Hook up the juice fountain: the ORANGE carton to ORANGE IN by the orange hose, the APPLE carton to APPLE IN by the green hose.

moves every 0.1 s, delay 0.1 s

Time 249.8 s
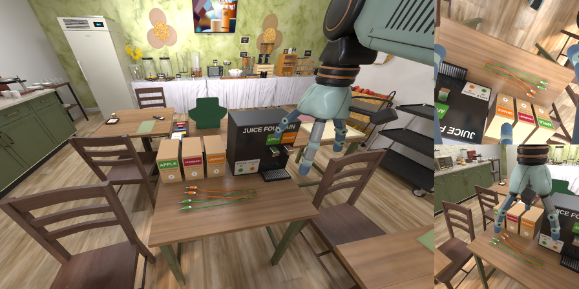C534 R553551322500600500400500496142t500418647i571541647m429541647e551511239

hold
B501502500
B503509500
B507517500
B510524500
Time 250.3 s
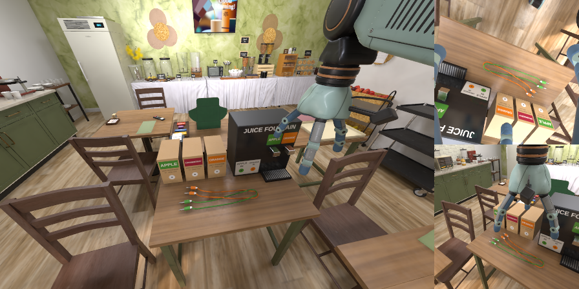C534 R553551322499600500400499496142t500418647i571541647m429541647e550512239

B511528500
B511530500
B511529500
B510525500
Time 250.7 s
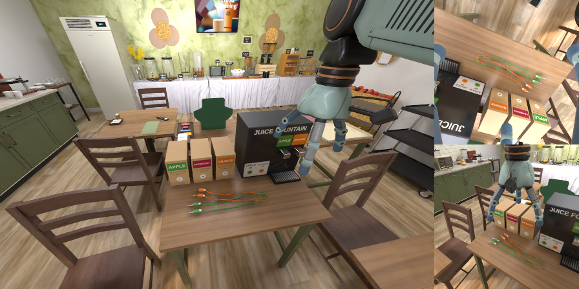C534 R553551322500600500400500496142t500418647i571541647m429541647e551511239

B507518500
B503509500
hold
hold
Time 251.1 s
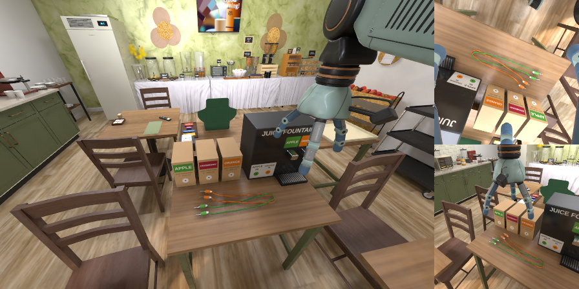C534 R553551322500600500400500496142t500418647i571541647m429541647e552511239

hold
hold
hold
hold
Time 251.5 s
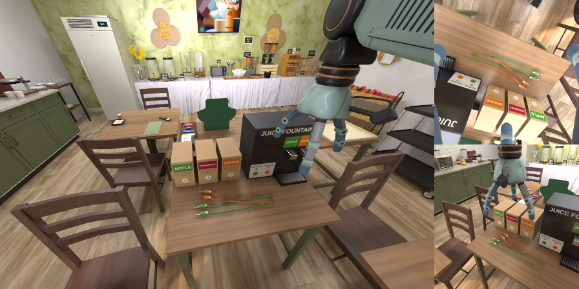C534 R553551322500600500400500496142t500418647i571541647m429541647e551511239

hold
R494508506500496500500t500512500i490494500m510494500
R486518513500491500500
R480526519500488500500t500511500i491495500m509495500
R476532522501485501500t500507499i491495499m509495499
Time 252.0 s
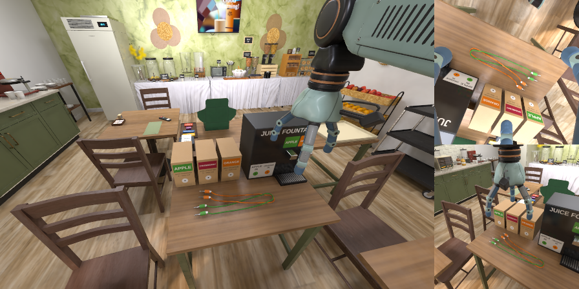C534 R549556326500600500401500487126t500429647i562535647m438535647e551512242

R473537525501482501500t500506500i491495500m509495500
R470540528501480501500t500505500i491495500m509495500
R469543530501480501500t500506500i490494500m510494500
R469544529502480501500t500507500i490494500m510494500
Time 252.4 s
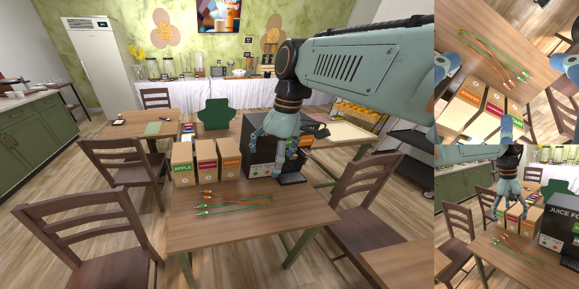C534 R537573338499600500408499460107t500436647i552530647m448530647e550514253

R469543529502480501500t500508500i490494500m510494500
R470543529502480501500t500508500i490494500m510494500
R470544529502481501500t500508500i490494500m510494500
R470545528502481501500t500508500i490494500m510494500
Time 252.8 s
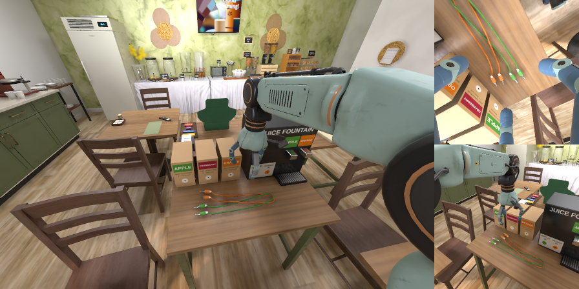C534 R523592350498600501424500435082t500445647i540523647m460523647e545520268

R470544528502480501500t500508500i489494500m511494500
R470544528502480501500t500511500i489494500m511494500
R471545528502481501500t500512500i489494500m511494500
R472546528502482501500t500512500i495497500m505497500
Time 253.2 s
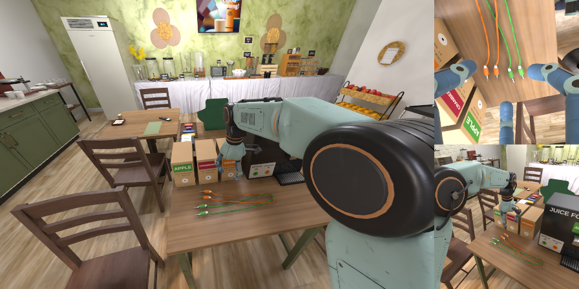C534 R510611362497600502447500415056t500457647i528516647m472516647e538530283

R472547527502482501500t500512500i495497500m505497500
R473547526502482501500t500513500
R475547524502484500500t500509497i486492494m514492494
R477545522502486500500t500504500i499499500m501499500
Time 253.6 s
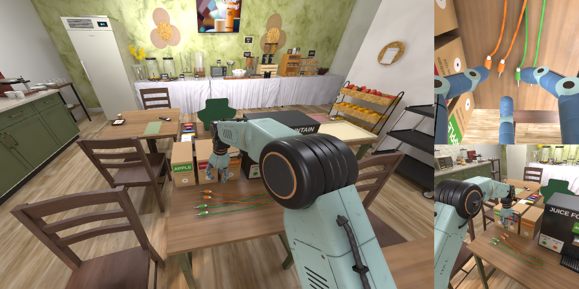C534 R498632374496600503471501404037t500472647i522513647m478513647e530545296

R481541518502488501500t500502500
R486536514502491501500
R492529509501494501500i503502501m497502501
R496523505501497500500
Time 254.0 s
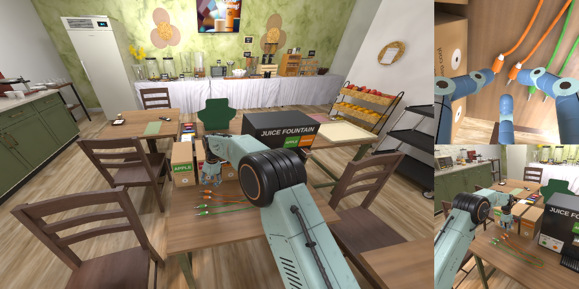C534 R490649380495600503487503401033t500475646i521512647m479512647e525557304

R499513502501499500500
hold
R500500500
hold
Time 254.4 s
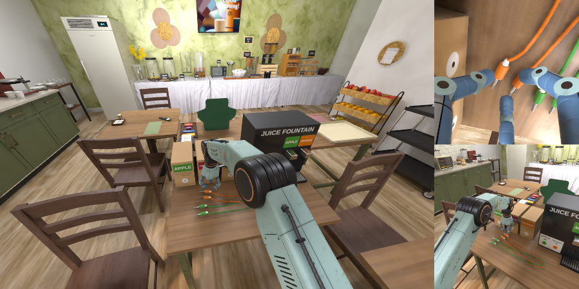C534 R489654381495600504489503401034t500475646i522512647m478512647e524559305

R499501500
R497506500500499501500
R495512499500497501500
R493516499500496501500
R492518499500496501500
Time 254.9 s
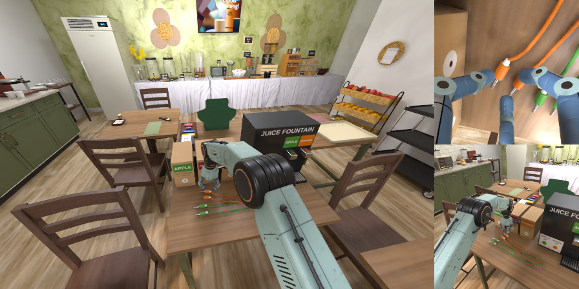C534 R488657381494600504492503400034t500475646i522512647m478512647e523561306

R494519499500497501500
R497517500
R499515500
R500512500
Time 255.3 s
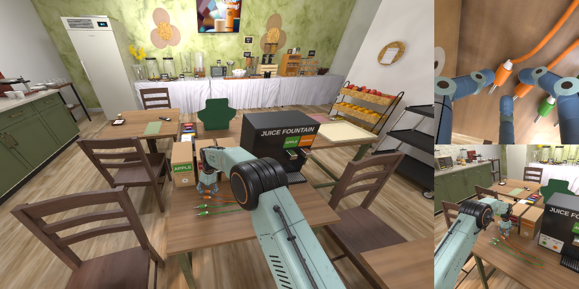C534 R485665381493600503496503400034t500475646i522512647m478512647e522566307

R500509500
R500507500
hold
hold
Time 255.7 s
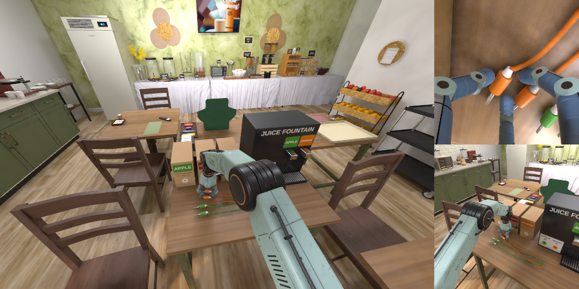C534 R485669381493600504495503400034t500475646i521512647m478512647e522567308

R501501501t500505500i496498500m505497500
R501502501
R501503501i496497500m505497500
R500503500t500505500i496497500m505497499
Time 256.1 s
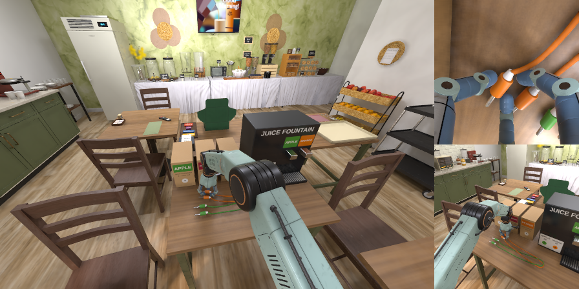C534 R486669381493600504495503400026t500479647i518511646m482511647e522567308

R500504500t500499500m500500499
Rt500499500i497498501
R499504500i497498501
Ri497498501
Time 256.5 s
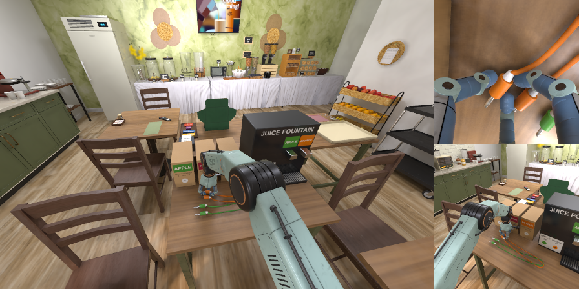C534 R486669381493600504495503400023t500478647i514509646m482511646e522567308

Ri497498501
Ri497498500
Rt500504499i498498499m503498499
R499503501t500510496i491494495m511494495
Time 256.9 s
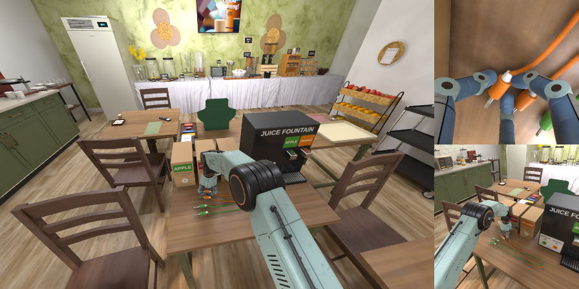C534 R486669381493600504495503400021t500478647i512507646m482511646e522567308

R499497501t500516493i484490490m518489491
R499490500t500517492i482489489m518489490
R499483500t500514494i487490492m511492494
R500480500t500513495i492492495m505494497
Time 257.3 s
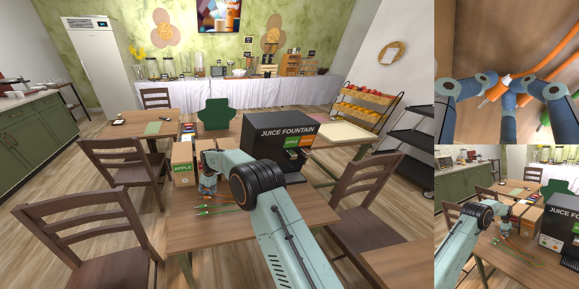C534 R486665381493600503495503400010t500480646i507507644m493508642e522565307

R500480500
R500483500
R500490500i491491494
hold
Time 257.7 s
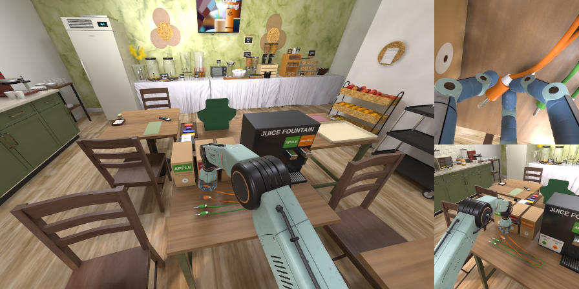C534 R486658381493600504495503400011t500480647i507507644m493508643e523562306

R500500500
hold
R501498500
R504489500500501500500
R509480499500503501500
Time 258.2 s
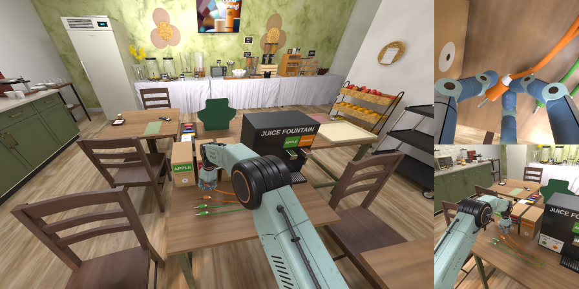C534 R487656381493600504495503400011t500480647i507507644m493508643e524561305

R521477498500508501500
R535478498499513500500
R547484498498516501500
R554490497498519501500t500514494i490491493m506493496
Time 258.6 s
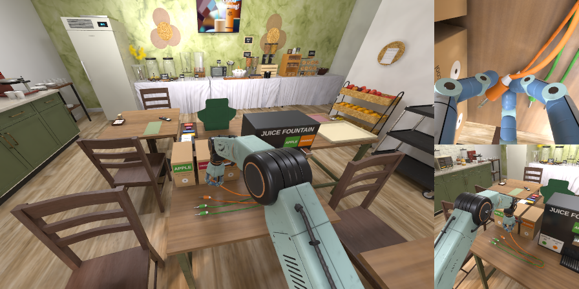C534 R501647380492600504477502403011t500480647i506507644m493508643e532551302

R557495497498520501500i491491494m505493496
R559498498498521501500i490491493m506493496
R559501499498521500500t500516493i488489492m508492495
R558504499498521500500t500518492i487488490m510491493
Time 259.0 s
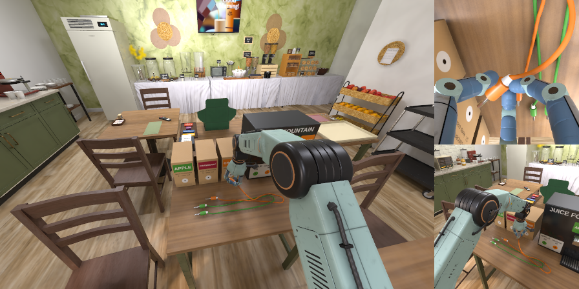C534 R526646379491600504448499415011t500481647i506508644m493508643e543546300

R559506500498521501500t500516493i489489492m508492495
R557507501497520501500t500518492i487488490m510490493
R557509503497520500500t500518491i486487489m511490492
R557511505498521500500
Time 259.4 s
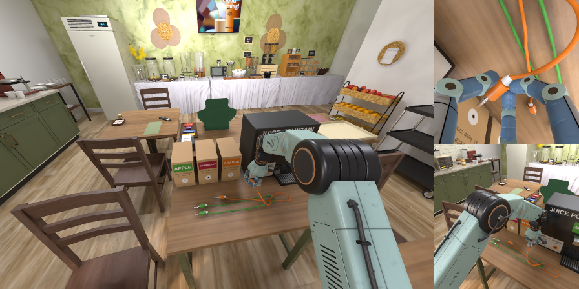C534 R552649380491600503424495435010t500481647i506508644m493508643e554547301

R554513506498520500500t500519491
R549514508498518500500
R541514511498515500500
R532514513499512500500
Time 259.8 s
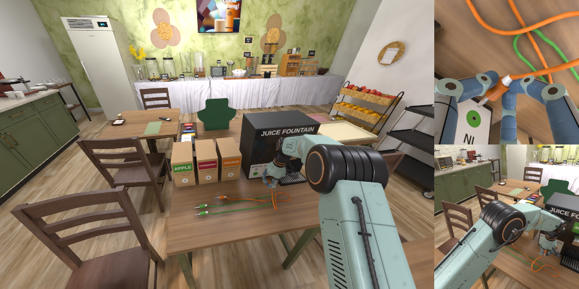C534 R573655384491600502409492459010t500481647i506508644m493508643e564554306

R520511515500508500500t500516492i488489491m509491494
R509507514500504500500t500515493i490490493m507492495
R502503509500502500500t500514494i491490494m506493496
R500501503
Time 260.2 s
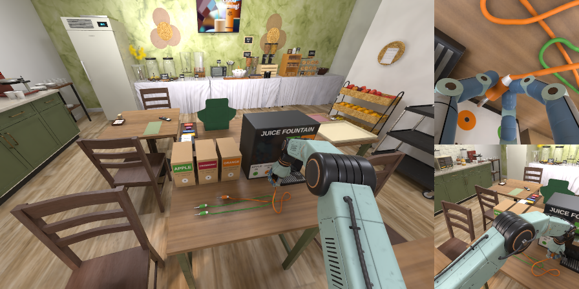C534 R579659389490600502406492467011t500481647i506508645m493508643e568562309

hold
hold
R498500506501499500500
R496500512502498500500
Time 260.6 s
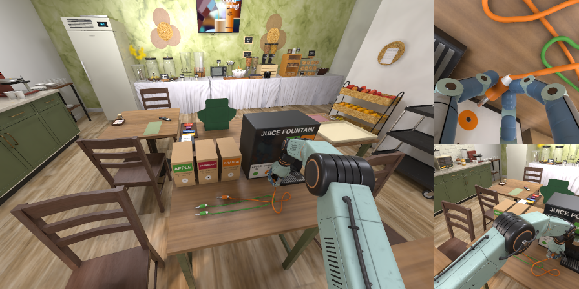C534 R578659390490599503406492467011t500481647i506508645m492508643e568563310

R496501513503498500500
R497501512503498500500
R498501509
R498500508
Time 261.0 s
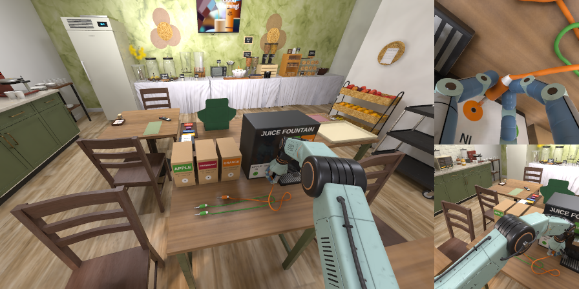C534 R577659395490599506407493464011t500481647i506508645m492508643e567566312

R499500509
R499501509501500500500
R498500508508500502500
R498500505515501503500
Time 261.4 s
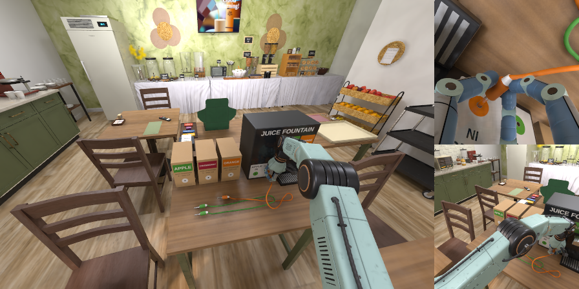C534 R576659399489599510407493464011t500480647i506508645m492508643e567568312

R500500501518502503500t500516493i490490492m508492495
R500499501518502503500t500517492i488489491m509491494
R499500501518501503500t500519491i486487489m511490492
R500500500518501503500t500520490i485487488m512490491
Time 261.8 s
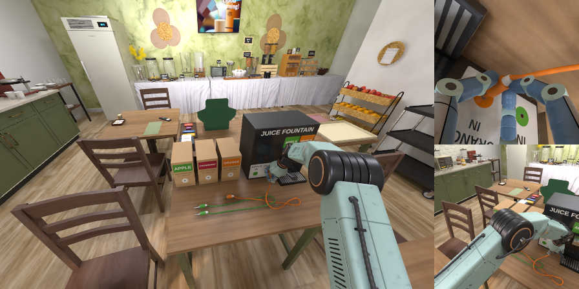C534 R576659400485592536406498465010t500480648i506508645m493507643e568556306

R501499500511501501500
Rm511490492
hold
R499499502501500501500
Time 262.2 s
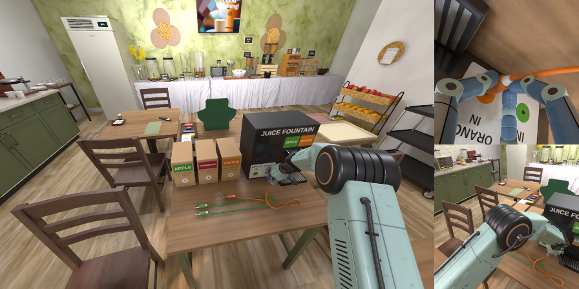C534 R576659400485588544406501466010t500481647i506508645m494508643e568553304

hold
hold
R500499506497499506500t500523488i481485485m515487488
R500498508495499513500t500532480i472479473m524482477
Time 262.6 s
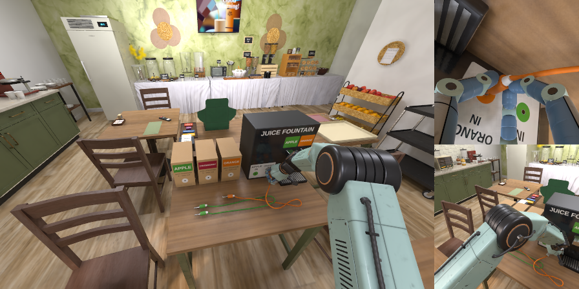C534 R576659400481588543406496466010t500481647i506508645m494508643e569554305

R501498509495499517500t500533479i470478470m525481475
R501499510497500518500m525480475
R501501508497500518500
R501500507498499516500
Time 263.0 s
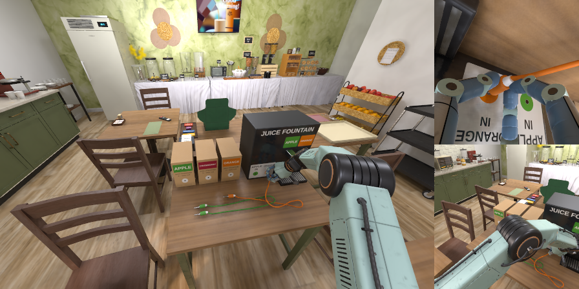C534 R576659402459584537410471467009t500482647i506509645m495509643e576563308

R499500508501500505500
R496500508503500492500
R494499509504500485500
R494500510504500482500
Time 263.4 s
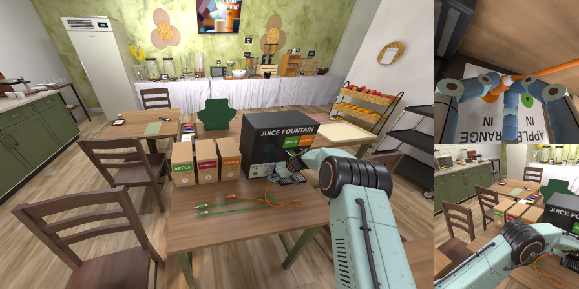C534 R576659403464585538409476466009t500483646i506509645m496509643e575562309

R494500511504500481500
R494500512504500484500
R496500513502500496500
R497500514500500508500
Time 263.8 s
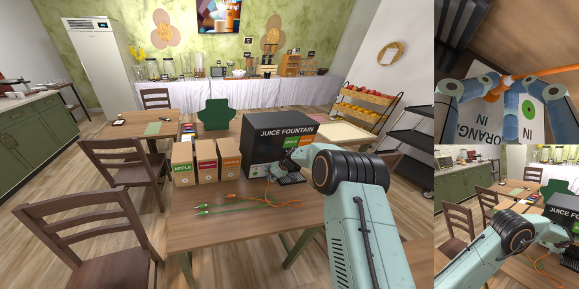C534 R576659405480589540406494466009t500483646i506509645m496509642e569558308

R499501509499500514500
R500501508499499515500
R499500508500499510500
hold
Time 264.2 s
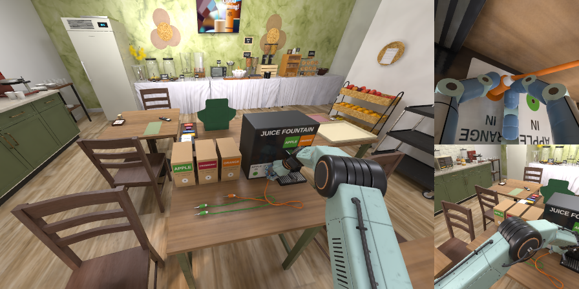C534 R576659406465586538409477466009t500483646i507509645m497509642e574564310

hold
R497500507501500501500
hold
hold
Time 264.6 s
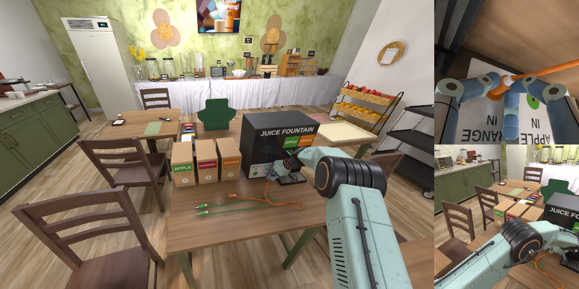C534 R576659406464585537409476467009t500483646i507509645m497509642e575564310

hold
R497500503
R498500500
R498500499
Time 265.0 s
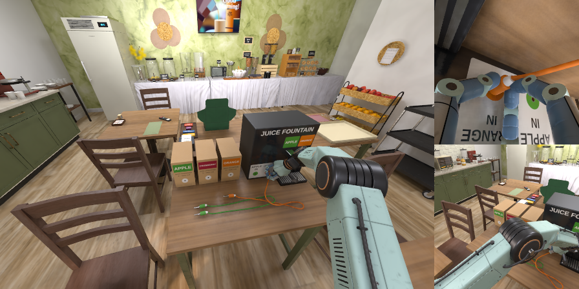C534 R576659405464585538409476466009t500483646i506509645m496509643e575563309

R498500498
R498500498
hold
hold
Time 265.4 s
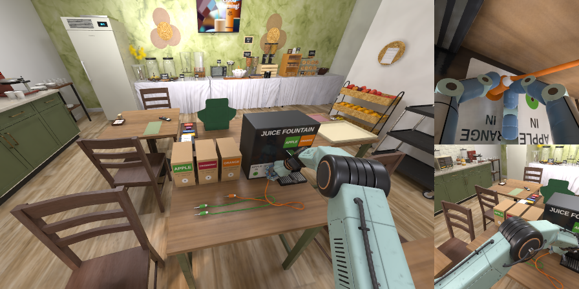C534 R576659404464585538409477466009t500483646i506509645m496509643e575563308

R499500498t500528483i472480474m522483478
R499497497t500515491i487489488m509491491
R498489492499499500500t500499498i507500499m492501501
R495480485498498498500t500493501i514505502m485505504
R481477479495496495500t500491502i517506504m485506505
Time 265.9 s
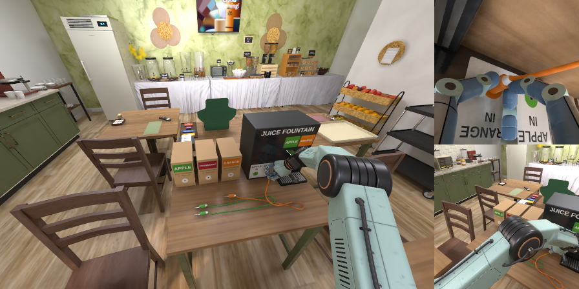C534 R576656402464585538409477466007t500485644i507506643m493506642e573558306

R466478477493494493500t500492502i512505503
R453484476491493491500t500498500i505501501m495501501
R445490475489492490500
R441495476488491490500
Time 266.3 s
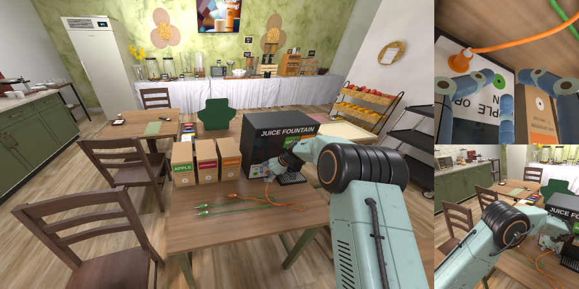C534 R560648392472592526410484460032t500475646i521512647m480512647e562547301

R440499478488491491500
R443503481489491491500
R446507482490491492500
R453511485491493494500
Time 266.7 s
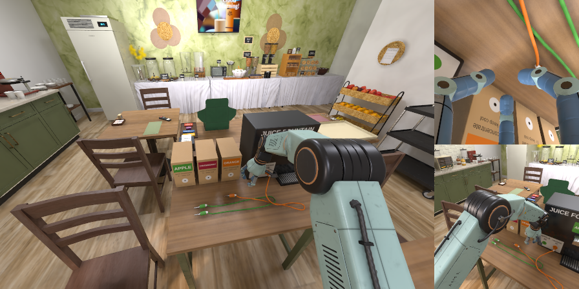C534 R535648382483598507414489450032t500476646i521512647m479512647e548546301

R461513488492495495500
R474517492495496497500
R484517495497497499500
R493511497
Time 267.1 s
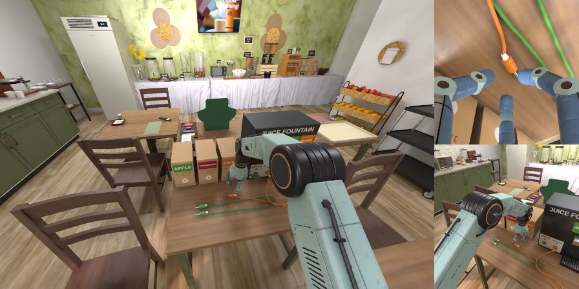C534 R521654377490599497417490445032t500476646i521512647m479512647e541551304

hold
hold
hold
R500507501500501497500t500499500i501501500m499501500
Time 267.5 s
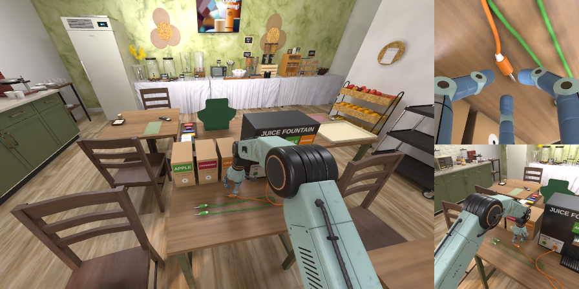C534 R519656376489599496417489445032t500476646i521512647m479512647e540552304

R500515502500502495500
R500519503500503493500
R501518503501504493500
R501517501501503495500
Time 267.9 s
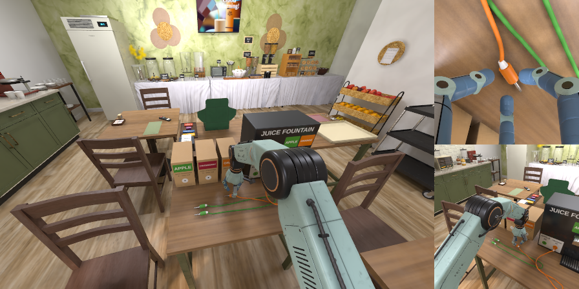C534 R520663377499600496414497449034t500475646i522513647m478513647e538557307

R500514500
R500510500
R500507500
hold
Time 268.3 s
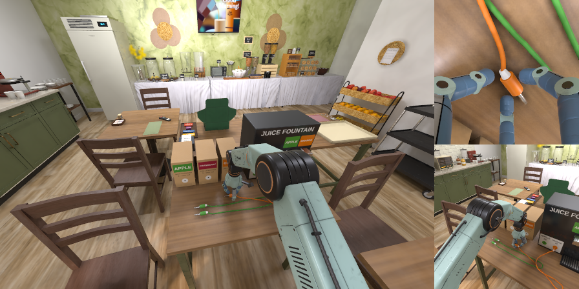C534 R520668377500600497414499449034t500475646i522513647m478513647e537559308

hold
hold
R501501500t500504500i496497500m504497500
hold
R501502501t500504500i496497500m505497500
